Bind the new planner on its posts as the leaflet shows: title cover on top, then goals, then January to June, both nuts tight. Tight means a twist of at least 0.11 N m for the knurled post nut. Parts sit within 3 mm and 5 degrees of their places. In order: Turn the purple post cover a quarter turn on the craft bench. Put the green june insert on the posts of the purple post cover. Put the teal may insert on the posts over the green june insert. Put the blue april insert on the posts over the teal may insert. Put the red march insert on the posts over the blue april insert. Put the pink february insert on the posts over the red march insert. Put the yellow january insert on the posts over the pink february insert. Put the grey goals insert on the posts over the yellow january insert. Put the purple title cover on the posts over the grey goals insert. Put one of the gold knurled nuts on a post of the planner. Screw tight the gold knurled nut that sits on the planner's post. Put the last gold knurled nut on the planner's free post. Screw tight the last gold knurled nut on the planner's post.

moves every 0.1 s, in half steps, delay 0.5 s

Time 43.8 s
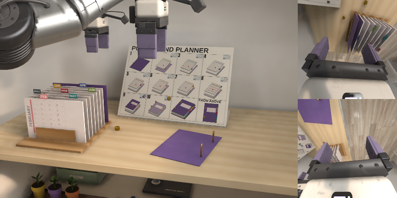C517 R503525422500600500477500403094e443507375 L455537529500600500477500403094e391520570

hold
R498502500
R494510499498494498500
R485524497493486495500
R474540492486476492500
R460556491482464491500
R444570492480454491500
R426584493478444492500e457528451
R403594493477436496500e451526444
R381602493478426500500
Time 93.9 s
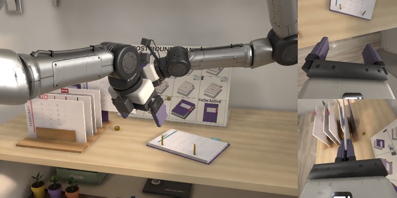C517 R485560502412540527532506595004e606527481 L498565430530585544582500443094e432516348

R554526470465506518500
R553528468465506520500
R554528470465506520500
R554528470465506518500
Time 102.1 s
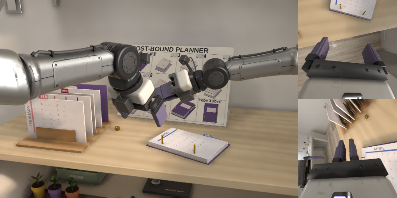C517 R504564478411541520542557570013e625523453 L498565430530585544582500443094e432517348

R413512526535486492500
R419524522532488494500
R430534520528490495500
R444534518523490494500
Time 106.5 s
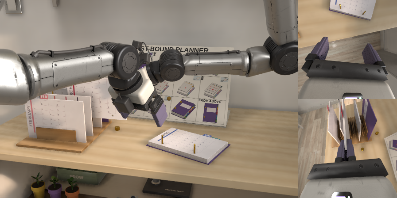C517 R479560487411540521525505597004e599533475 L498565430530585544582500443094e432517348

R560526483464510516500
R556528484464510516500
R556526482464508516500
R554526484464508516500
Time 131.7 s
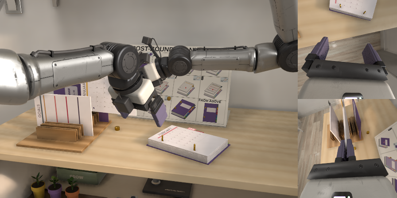C517 R486558497412540525530509595004e604531474 L498565430530585544582500443094e432517348

R554528474465506518500
R554528474465506518500
R554530474465506518500
R554530474465506518500
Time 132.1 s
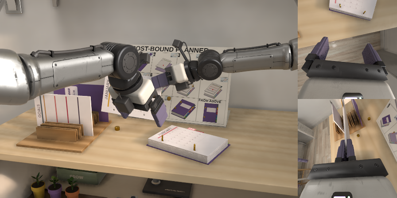C517 R506559489410535524536531588004e623523460 L498565430530585544582500443094e432517348

R555528476465506518500
R555528478465508518500e519480495
R555528476465508518500e515484495
R554528474465506518500e512486498
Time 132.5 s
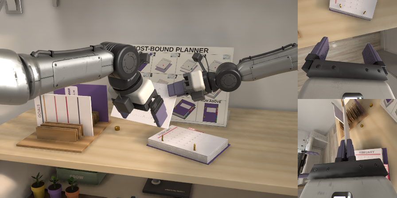C517 R517564483406529521534556575004e631517455 L498565431530585544582500443094e432517348

R555528476465506518500
R555528476465506518500
R555528476465506518500
R553528478467506518500
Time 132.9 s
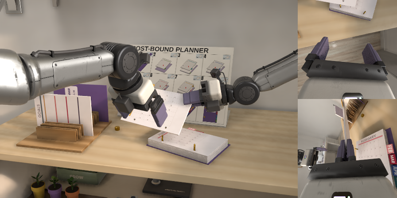C517 R528570478404521519528577557004e636512455 L498565430530585544582500443094e432517348

R551528479469506518500
R542532482472504515500
R532536484477504510500
R515530493489502506500
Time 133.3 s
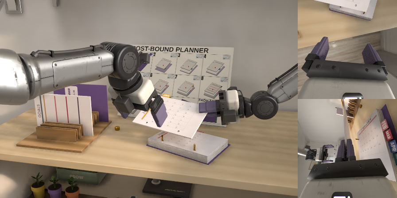C517 R540576473403513519519592534004e638509454 L498565430530585544582500443094e432517348

R506520497
R500512500
R500508500
hold
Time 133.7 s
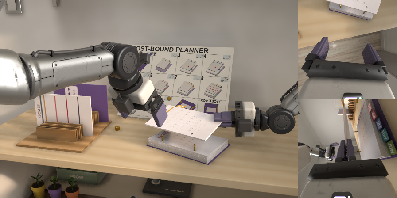C517 R550582469402506521509599513004e638510454 L498565430530585544582500443094e432517348

R500502500
hold
hold
hold
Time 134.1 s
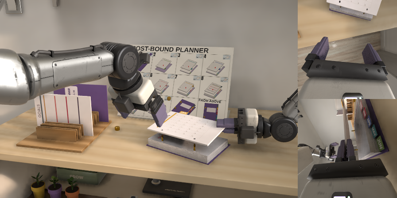C517 R551586468402505521507599510004e636513453 L498565430530585544582500443094e432517348

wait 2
R500504500
R500508498498502500500
R500510498
R500508498
R500506502
hold
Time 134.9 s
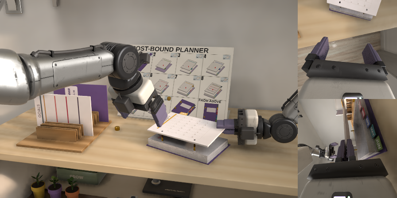C517 R551587468402505521507599510004e635513453 L498565430530585544582500443094e432517348

R503502504
R503502504
R502504502
R502506500
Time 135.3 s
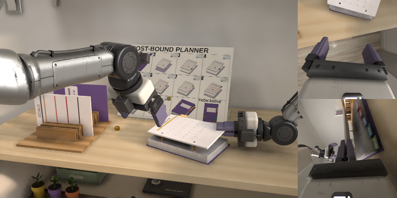C517 R551589468403505522508599509004e634514453 L498565430530585544582500443094e432517348

R502508498504502497500
R500508498507500495500
R498506500510500490500
R498500500509500492500
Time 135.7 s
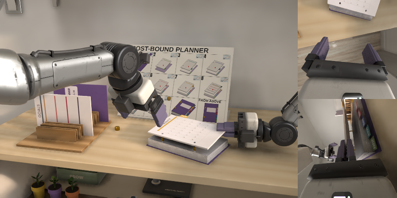C517 R551589468402505522507599509004e634515453 L498565430530585544582500443094e432517348

hold
R500500500504502497500
hold
hold
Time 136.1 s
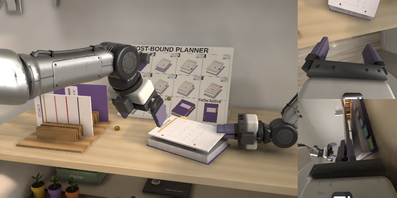C517 R551591468403506522508599511004e633515453 L498565430530585544582500443094e432517348

R500498502500500500515
R500498502500500500509
hold
hold
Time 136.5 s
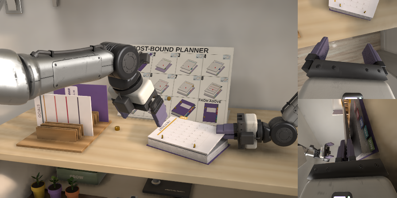C517 R551591468403508522512598516004e634515452 L498565430530585544582500443094e432517348

R500500500
hold
R502500500
R516500499
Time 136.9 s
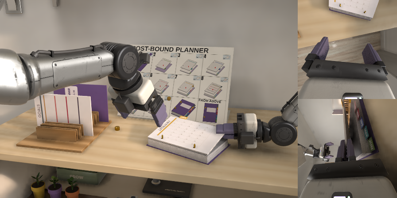C517 R551591468403509522512598516004e634515452 L498565430530585544582500443094e432517348

R534498498
R554490495502500500500
R560478495506500497500
R532448498517498491500
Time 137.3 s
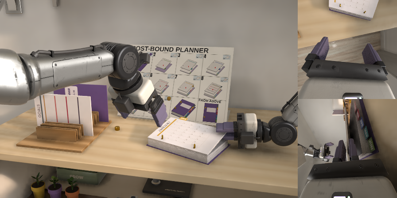C517 R551591468403509522512598516013e634515452 L498565430530585544582500443094e432517348

R489422504528496487500
R443424510534494486500
R415444513534492486500
R399460514532492486500
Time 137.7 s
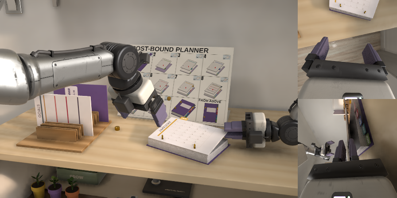C517 R559589467403509522513598517013e636512452 L498565430530585544582500443094e432517348

R393468517532492484500
R394472519532490484500
R394472519532490484500
R393472517532492484500
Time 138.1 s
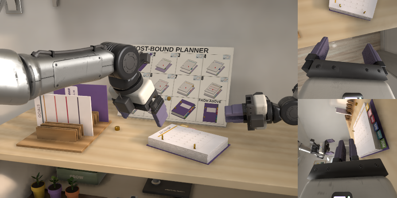C517 R554576469403514521521591536013e644502453 L498565430530585544582500443094e432517348

R393472517532492484500
R393472517532492486500
R394470519532492486500
R393470517530492485500
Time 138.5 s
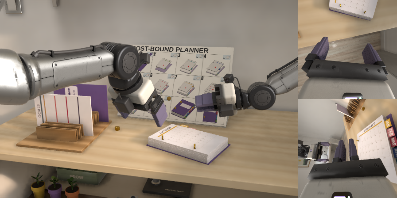C517 R533569472404520519527578557013e640507452 L498565430530585544582500443094e432517348

R393472517530492485500
R394472519532490484500
R394474519532490484500
R396484518532492484500
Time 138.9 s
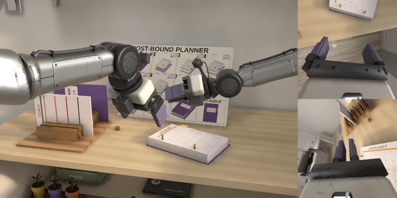C517 R511564476405526519531560574013e630519451 L498565431530585544582500443094e432517348

R398496518532492484500
R403514515530490485500
R411526516528490487500
R427534513524492488500
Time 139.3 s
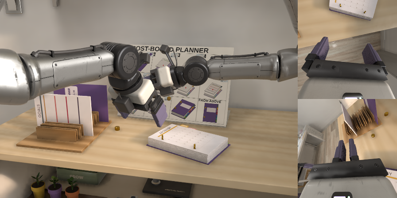C517 R489558480407532519531538587013e614531455 L498565430530585544582500443094e432517348

R443534510521494490500
R463528507513494494500
R477518506508496497500
R490508502504498497500
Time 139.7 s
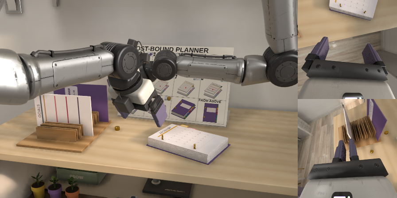C517 R468558484410538521528515595013e593539462 L498565430530585544582500443094e432517348

hold
hold
hold
hold
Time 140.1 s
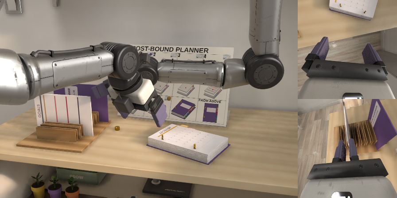C517 R457565486411540522524501597013e580541466 L498565430530585544582500443094e432517348

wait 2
R491514504
R477526508
R461532511
R455530512
R463524509
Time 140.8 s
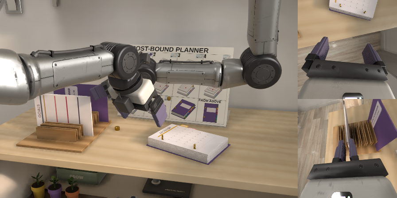C517 R456565486411541522524500597013e578541466 L498565430530585544582500443094e432517348

R475516506
R488508502
R496502501
hold
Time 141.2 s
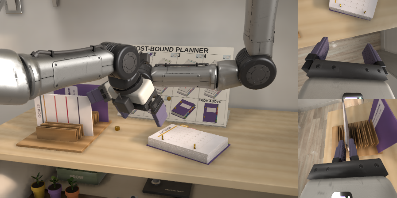C517 R452569487411541522524500597013e574541467 L498565430530585544582500443094e432517348

R500500500500500500487
hold
hold
hold
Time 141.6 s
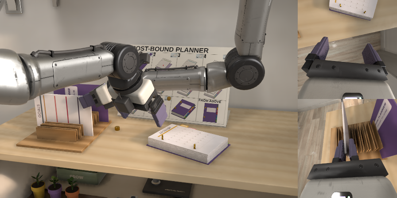C517 R446573489411541522524500597013e567542467 L498565430530585544582500443094e432517348

hold
hold
hold
hold
R508484501
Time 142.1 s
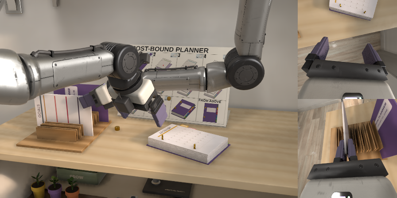C517 R446573489411541522524500597005e567542467 L498565430530585544582500443094e432517348

R518466497
R532446494
R547440492
R574450485e577490501
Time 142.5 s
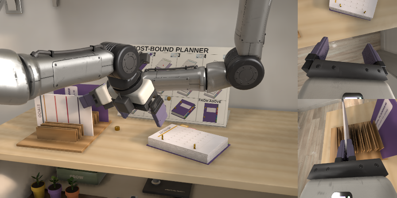C517 R446573489411541521524500597004e567542467 L498565430530585544582500443094e432517348

R598468481500500502500
R612482476496500503500
R615488474491500506500
R613490474485500509500
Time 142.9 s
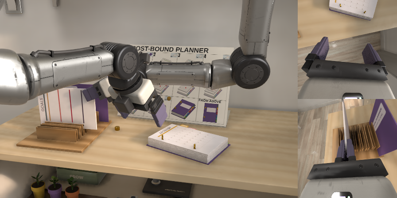C517 R451565488411541521524500597004e571541468 L498565430530585544582500443094e432517348

R616492477479502510500
R614496480474504513500
R608502479470506513500
R590512482466506516500
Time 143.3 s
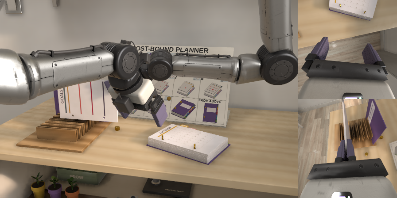C517 R471559483411541521524502597004e590538467 L498565430530585544582500443094e432516348

R573520485464508516500
R561526489464510516500
R557528490464510516500
R557528490464510516500
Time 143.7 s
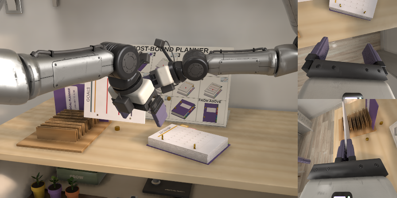C517 R494558478409537517525519595004e614529461 L498565430530585544582500443094e432516348

R557528492464510514500
R557528490462510515500
R557528490464508516500
R559528492464508516500
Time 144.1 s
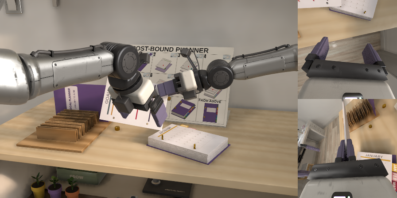C517 R509562475406530514527545585004e628520456 L498565430530585544582500443094e432516348

R557528492464510516500
R557528492464510516500
R557530490464510516500
R557528492464508514500
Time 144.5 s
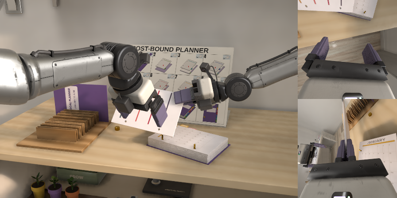C517 R521567473404523514526568569004e634514456 L498565430530585544582500443094e432516348

R557528490464508514500
R555528490464508516500
R554528493466510516500
R546532494472508513500
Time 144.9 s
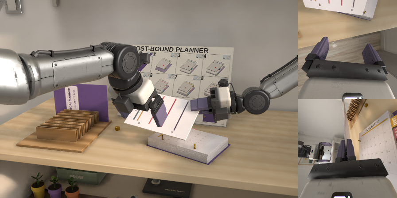C517 R533573471402514516520585548004e637510458 L498565430530585544582500443094e432516348

R533536494477506510500
R518530497
R506520499
R500512502500500500500
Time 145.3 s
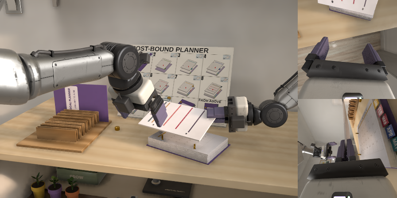C517 R545579469402508519512596523004e638509458 L498565430530585544582500443094e432516348

R500508500
R500506500
hold
hold
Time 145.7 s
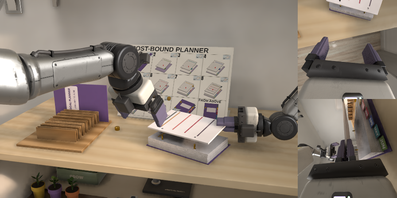C517 R551585468402505522507599510004e636511457 L498565430530585544582500443094e432516348

hold
hold
hold
hold
